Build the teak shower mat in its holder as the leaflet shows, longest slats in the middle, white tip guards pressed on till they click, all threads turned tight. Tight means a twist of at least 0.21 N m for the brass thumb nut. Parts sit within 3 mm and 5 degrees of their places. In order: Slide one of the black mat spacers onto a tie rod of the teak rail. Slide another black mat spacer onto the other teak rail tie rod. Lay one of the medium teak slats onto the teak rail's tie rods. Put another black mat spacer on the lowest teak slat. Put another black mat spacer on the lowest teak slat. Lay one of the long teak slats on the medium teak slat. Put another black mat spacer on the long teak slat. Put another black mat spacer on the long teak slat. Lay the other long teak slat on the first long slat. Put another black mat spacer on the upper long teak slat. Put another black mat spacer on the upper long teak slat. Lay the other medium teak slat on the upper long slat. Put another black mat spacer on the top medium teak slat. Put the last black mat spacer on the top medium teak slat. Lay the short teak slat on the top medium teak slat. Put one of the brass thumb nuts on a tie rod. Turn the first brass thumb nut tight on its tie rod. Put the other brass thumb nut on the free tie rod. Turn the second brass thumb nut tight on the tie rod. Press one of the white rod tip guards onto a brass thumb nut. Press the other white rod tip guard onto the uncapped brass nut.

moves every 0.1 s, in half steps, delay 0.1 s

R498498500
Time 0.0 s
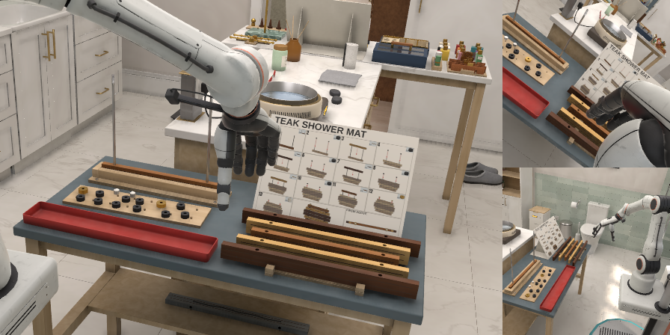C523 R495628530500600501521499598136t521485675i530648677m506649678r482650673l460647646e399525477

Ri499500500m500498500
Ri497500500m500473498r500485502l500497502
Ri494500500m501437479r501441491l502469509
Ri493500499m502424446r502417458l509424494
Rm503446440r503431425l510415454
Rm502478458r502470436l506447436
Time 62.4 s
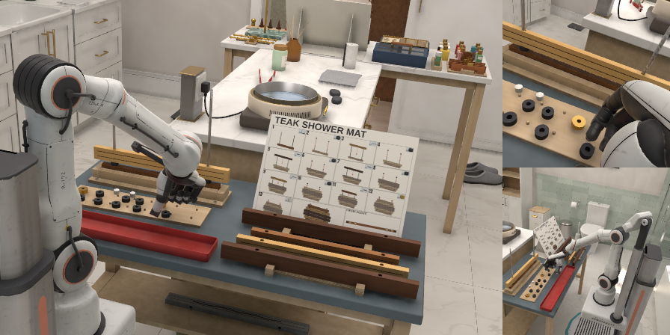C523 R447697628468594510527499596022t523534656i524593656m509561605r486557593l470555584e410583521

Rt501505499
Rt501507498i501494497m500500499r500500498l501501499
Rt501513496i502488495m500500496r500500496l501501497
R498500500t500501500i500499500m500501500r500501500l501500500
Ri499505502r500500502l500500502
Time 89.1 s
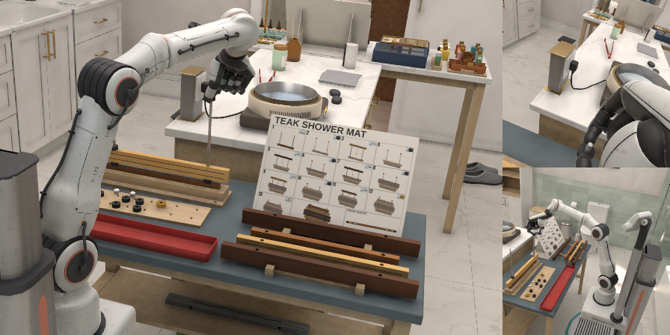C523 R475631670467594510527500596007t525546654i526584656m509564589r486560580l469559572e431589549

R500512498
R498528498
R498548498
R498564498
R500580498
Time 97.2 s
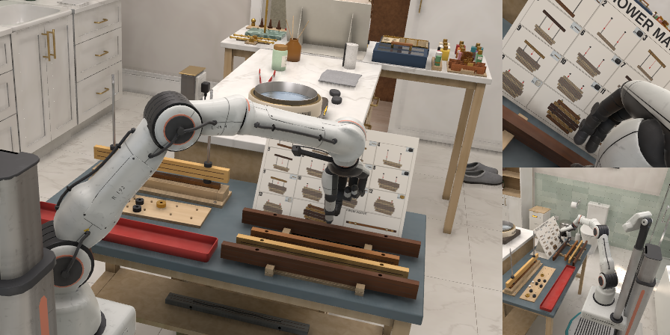C523 R561684614500600501527499596025t522542677i533589678m509589678r486557594l470556584e462603542

Rt500501500i500499500m500499500r500499500l500500501
R496498501t500503500i500498500m500499500r500500499l500500499
Rt500505499i500497499m500498499r500501496l500501497
Rt500499500i500501500m500501500r500500501l500500501
Rt499497501m500502501
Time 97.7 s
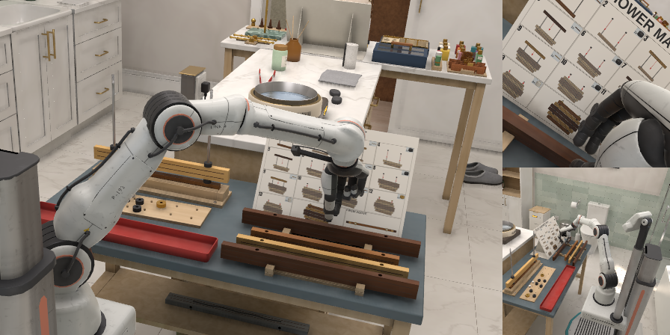C523 R560684614500600501527499596016t522549675i533585677m509586677r486558590l469556582e462603542

Ri500503501r500500503l501500502
R500504500r500500501l501500500
R501518504
R502528509
R501530506500502498500
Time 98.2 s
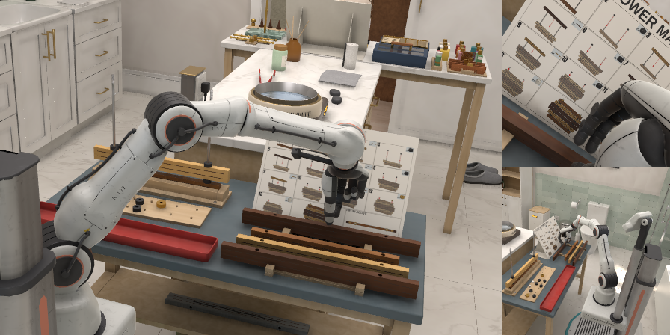C523 R561687615500600501527499596023t521544677i533588678m509588678r486557594l470556584e463603543

R500526502
R498524502
R498522500
R498522500
R498516498
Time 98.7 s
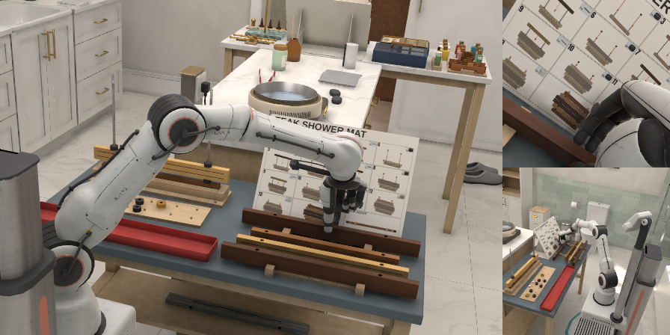C523 R561694616501600501528499596023t521544677i533588678m509588678r486557594l470555584e464605544

R498506500
hold
hold
Rt500506500i500494500m500495500
hold
Rt500506500i500494500m500494500
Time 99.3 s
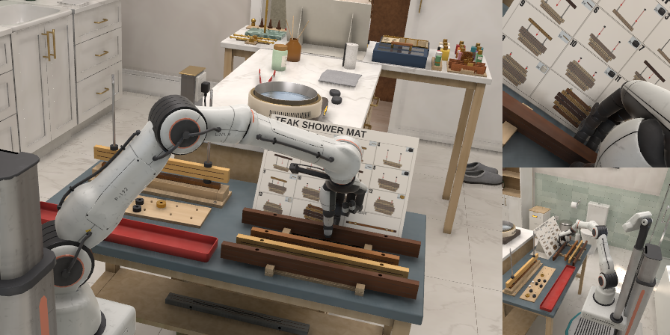C523 R561696616501600501528499596021t521546677i534587678m509587678r486557594l470555584e465605544

Rt501506498i500496498m500497498
Rt502519493i498490496m499491495r500501497l500500497
Rt504532488i497484494m499486493r500500496l501500496
Rt504535486i497482494m499484493r500500496
Ri497482493m499484492r500500496l501501496
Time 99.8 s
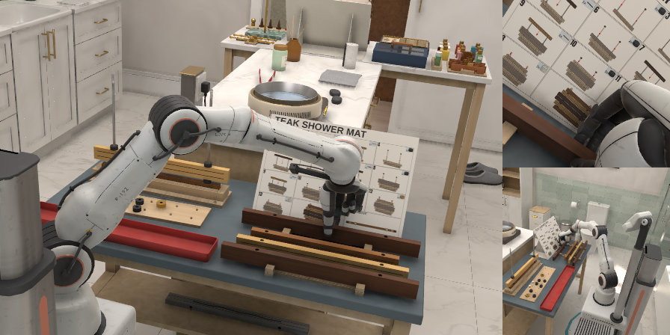C523 R561696616501600501528499596013t521550676i534583678m509584678r486557591l470556582e465605544

Rm499483492r500500496
Rr500501496l501501497
Rr500501496l500501497
hold
Rr499501496l500501497
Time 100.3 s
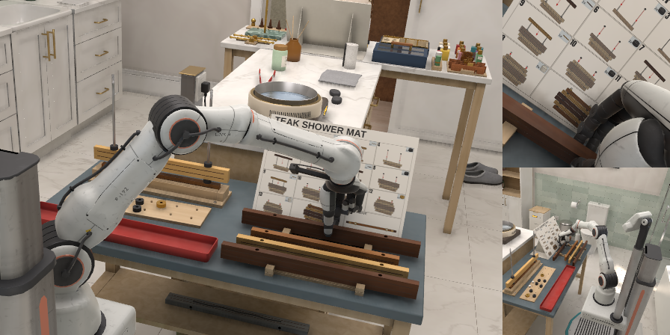C523 R561696616501600501528499596012t521550676i534583678m510584678r486558585l470557577e465605544

hold
R498494500r499501497l500501498
hold
Rr500502498l500501499
hold
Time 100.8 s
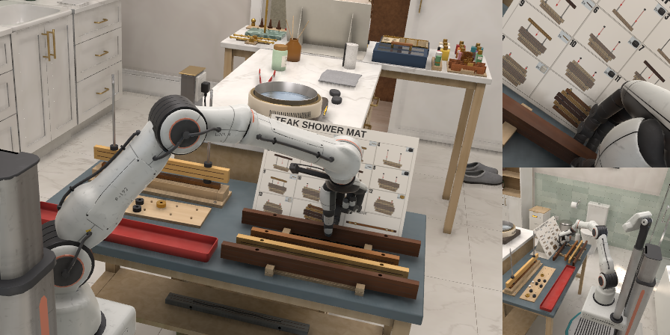C523 R561696616501600501528499596012t521550676i534583678m510584678r486559580l469559573e465605544

R497494497
R497482497
R498466500
R498454500
R496444499
R489430502
